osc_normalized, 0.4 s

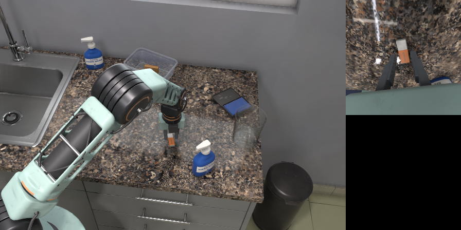R 524 -327 17, 0 1 -100, 28 -96 0, 30. Camera -277 -407 1049, 66 6 -75, 12 -99 2

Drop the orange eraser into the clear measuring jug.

[0.000, 0.005, -0.080, -0.013, 0.001, 0.000, 0.71]
